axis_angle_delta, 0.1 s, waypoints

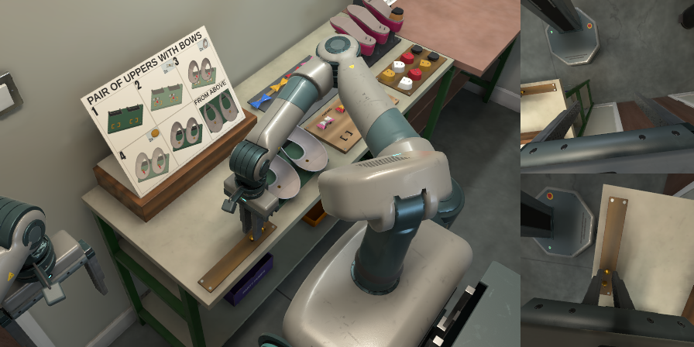R 421 -146 47, 0 -1 -100, 100 0 0, 22. L 438 308 279, 0 0 -100, 0 100 0, 128. Base. Camera -54 382 1072, 43 -50 -75, -76 -65 0

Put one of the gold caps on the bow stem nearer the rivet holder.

right position: 0.0 0.0 -0.4; rotation: -0.04 0.14 0.99 0.5
left position: 0.0 0.0 0.0; rotation: 0.54 -0.83 0.12 0.1
base: -0.1 0.1 0.0
